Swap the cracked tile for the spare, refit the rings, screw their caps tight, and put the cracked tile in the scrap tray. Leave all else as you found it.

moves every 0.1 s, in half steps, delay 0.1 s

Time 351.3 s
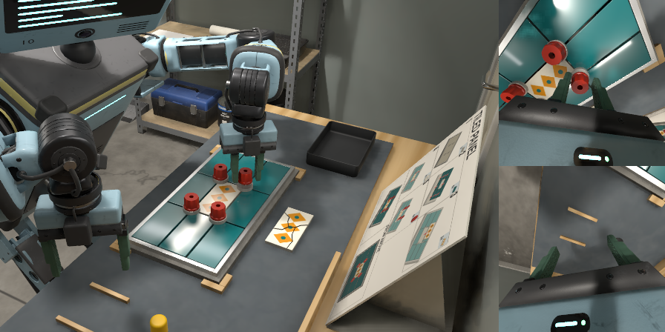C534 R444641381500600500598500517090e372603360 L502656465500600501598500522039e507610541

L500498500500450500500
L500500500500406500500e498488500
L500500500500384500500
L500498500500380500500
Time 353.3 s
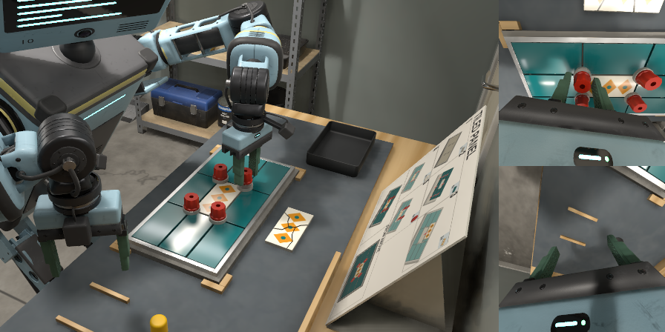C534 R444641381500600500599500517090e372603360 L502655465500600501458501409039e503593541

L500500498500380500500e487472496
L498500500500380500500
L500498500500380500500
L500498500500388500461
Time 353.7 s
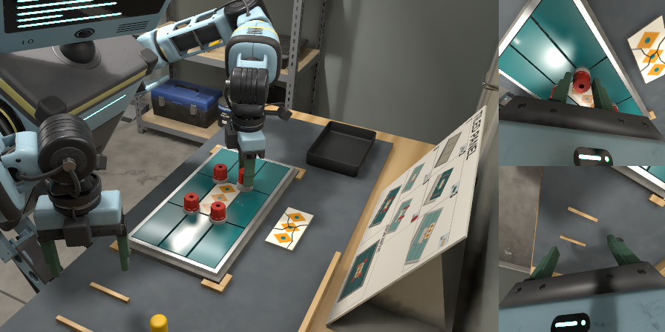C534 R444641381500600500599500517090e372603360 L502655465500600501545500411039e500587541

L500500500500430500500
L500500498500476500500
L500500498
L500500498500508500500
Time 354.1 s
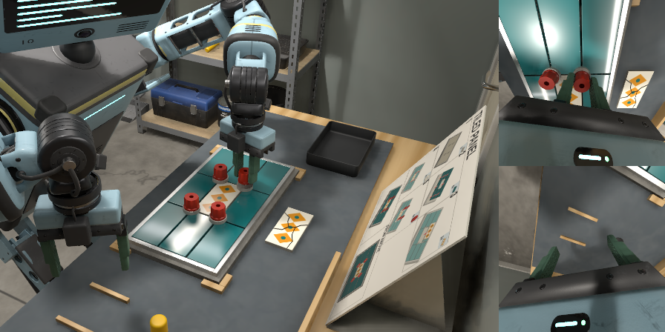C534 R444641381500600500599500517090e372603360 L502655465500600501578500437029e499586540

L500500498500550500500
L500500498500596500500e509518504
L500500500500618500500
L500500500500622500500
